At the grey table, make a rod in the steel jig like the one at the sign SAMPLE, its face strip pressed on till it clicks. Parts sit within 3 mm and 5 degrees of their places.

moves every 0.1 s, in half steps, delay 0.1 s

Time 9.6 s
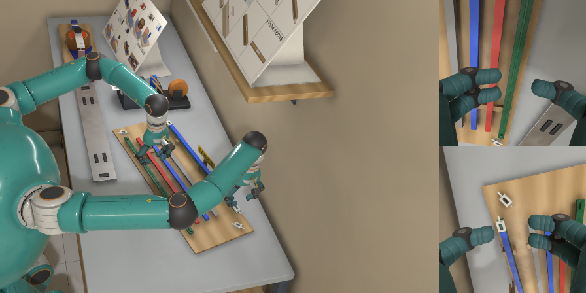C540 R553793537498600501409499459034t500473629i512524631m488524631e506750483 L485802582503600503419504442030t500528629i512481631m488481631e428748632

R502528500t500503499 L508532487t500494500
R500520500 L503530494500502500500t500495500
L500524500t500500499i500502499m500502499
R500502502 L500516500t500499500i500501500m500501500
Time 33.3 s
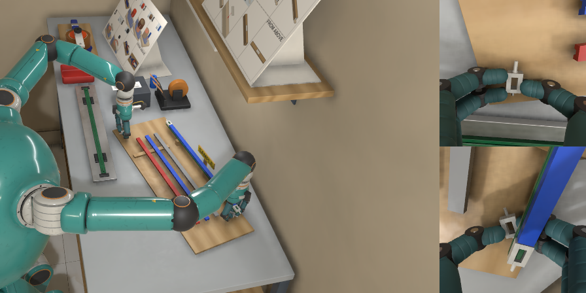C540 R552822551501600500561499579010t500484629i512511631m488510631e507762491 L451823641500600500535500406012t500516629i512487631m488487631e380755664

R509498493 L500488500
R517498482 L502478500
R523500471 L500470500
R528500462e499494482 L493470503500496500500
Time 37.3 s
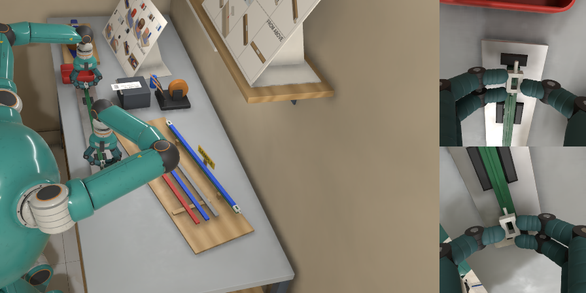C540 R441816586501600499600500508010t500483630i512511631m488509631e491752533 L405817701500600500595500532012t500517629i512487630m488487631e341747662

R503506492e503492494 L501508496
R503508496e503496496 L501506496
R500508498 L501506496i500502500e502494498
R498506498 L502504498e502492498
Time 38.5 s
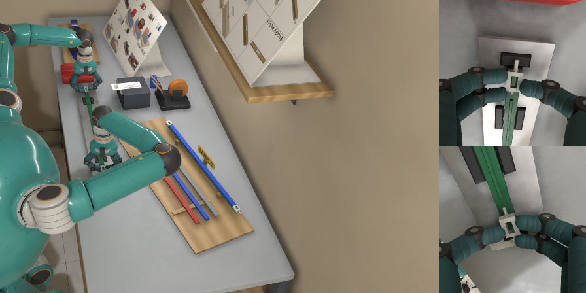C540 R441820584500600499600500507010t500483630i512511631m488509631e493753532 L405821700500600500594500533012t500516628i512487631m488487631e342747662

R500504502
R500504502
hold
hold
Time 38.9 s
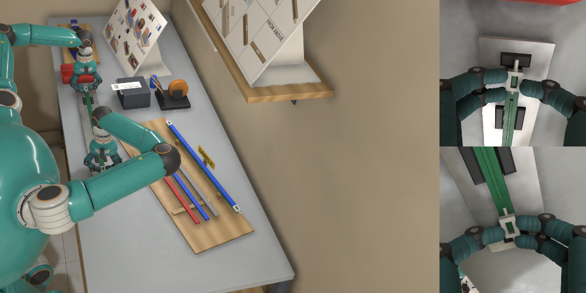C540 R441821584501600499600499507010t500483630i512511631m488509630e492753532 L405821700500600500594500533012t500516628i512487631m488487631e342747662

Rt500502499i500497498m500499499 Lt500498500m500503499
Rt500501500i500499500m500499500 Lt500499500i500501500m500501500
Rt500499500i500501500m500501500 Lt500501500i500499500m500499500
R500502500t500498500i500502500m500502500 Lt500502500i500498500m500498500
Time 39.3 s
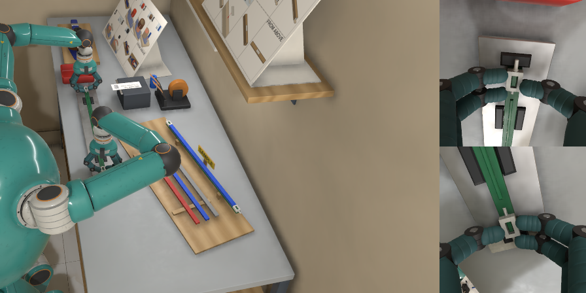C540 R441821584501600499600500507010t500483630i512511631m488509630e492753532 L405821700500600500594500533012t500516629i512487632m488487631e342747662

Rt500497500i500504500m500504500 Lt500504500i500496500m500496500
Rt500495500i500505500m500505500 Lt500505500i500495500m500495500
Ri500506500m500509501 Li500495500m500495500
Rt500499500m500507501 L500500500t500501501i500497499
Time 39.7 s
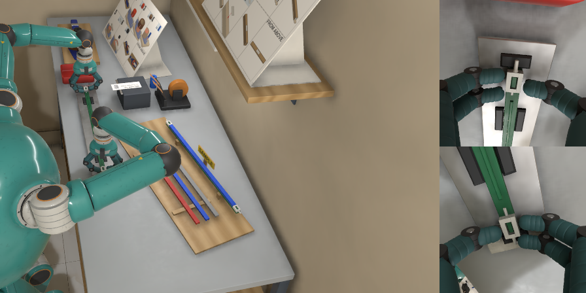C540 R441821584501600499600500507019t500479630i512515631m488513630e493754532 L405821700500600500594500533021t500520629i512483632m488483631e342748662

Rt500501500
Rt500502500
hold
R498500500m500501500 L502500500
R496500499
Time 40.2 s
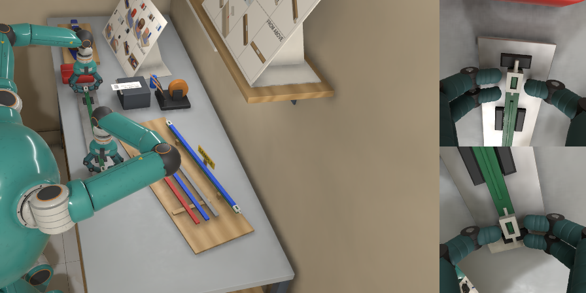C540 R441821584501600499600500507023t500479630i512519631m488519631e492754532 L405821700500600500594500533023t500521630i512481631m488480631e342748662

R498492500m500501500 L502494500
R500482500 L500484500
R504466499 L500470500
R509450495 L501458494
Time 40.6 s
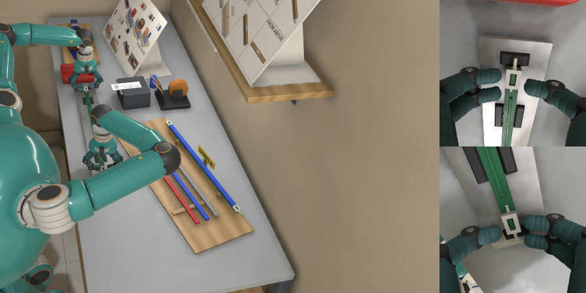C540 R441818584501600499600500507023t500479630i512519631m488520631e492753532 L405819700500600500594500533023t500521630i512481631m488480631e342747662

R521434481m500499500 L505454481
R536428463 L512458461500498500500
R553436441 L523470439500496500500
R570450426 L530484420500496502500
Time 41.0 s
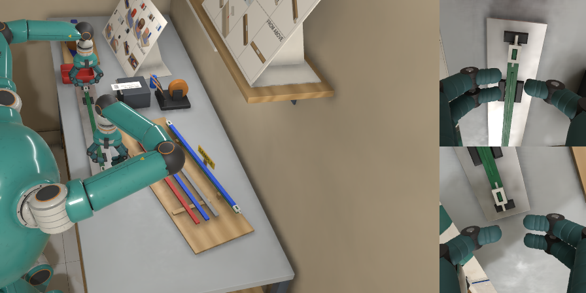C540 R446804578501600500600499507022t500479630i512519631m488519631e495746526 L407810694500600500594500534023t500521630i512481631m488480631e340745661

R582468413e538486384 L537492402500496502500
R585484406e532492371 L543498393500496500500
R588494402 L549502390498494500500
R590498402498500498500 L553500393498494502500
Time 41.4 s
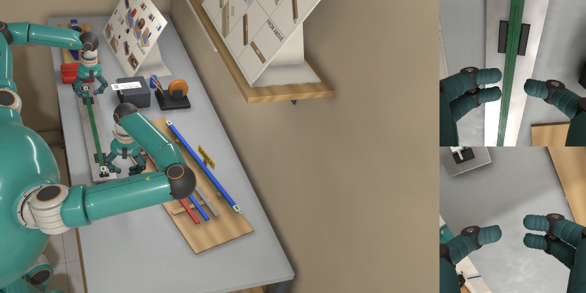C540 R464798559500600500600500507022t500479630i512519631m488519631e503742501 L415808673500600501593500537023t500521630i512481631m488480631e340745661

R590500402 L558500396498494502500e556502515
R585500406 L559502402e567498512
R575500416 L553502417498496500500
R561502430 L544502436
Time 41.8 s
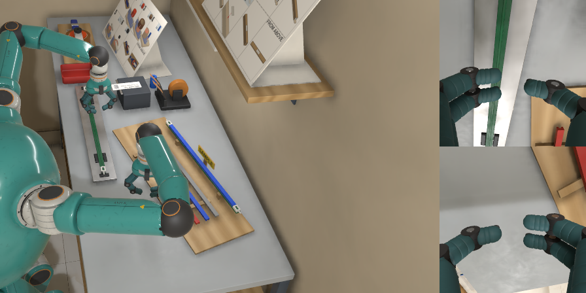C540 R482798538501600500600499507022t500479630i512519631m488519631e503744470 L427809651499600500592501540023t500521630i512481631m488480631e352745663

R543500454 L533500458500498500500
R527500472 L522500475500498500500
R512500488
L502500498
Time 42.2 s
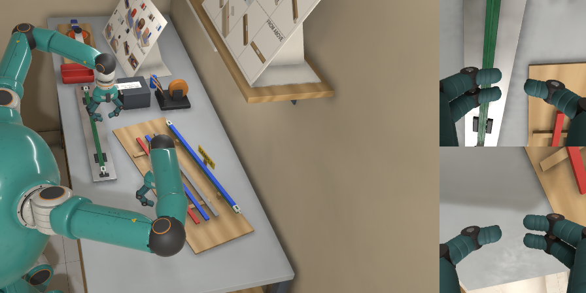C540 R490798529501600500600499507022t500479630i512519631m488519631e499744456 L434808642499600500591501542023t500521630i512481631m488480631e362746664

hold
hold
Lt500502502i500498502m500498502
Lt500513512i500487511m500487511
Lt500530517i500467517m500467517
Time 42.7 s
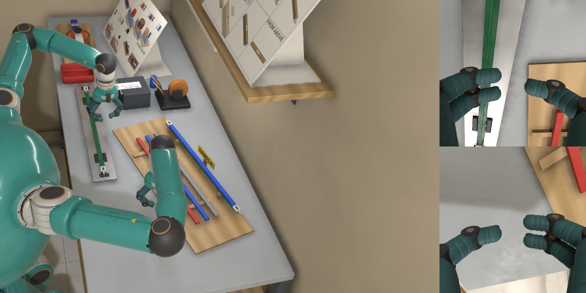C540 R490798529501600500600499507022t500479630i512519631m488519631e499744456 L434808642499600500591501542026t500522631i512479632m488479633e362746664

Lt500543513i500458513m500458513
Lt500540504i500464505m500464505
Lt500523500i500479500
Lt500512498i500487498m500487498
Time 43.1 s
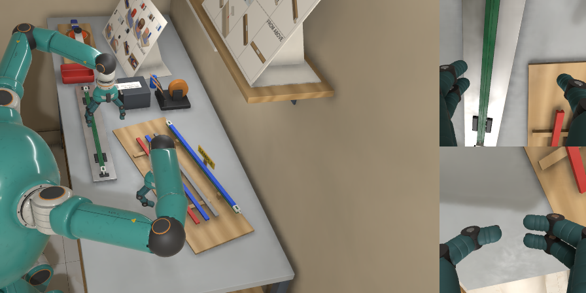C540 R490798529501600500600499507022t500479630i512519631m488519631e499744456 L434808642499600500591501542120t500570646i512433648m488433648e362746664

hold
Lm500496499
hold
L502500498t500489500i500509500m500508500
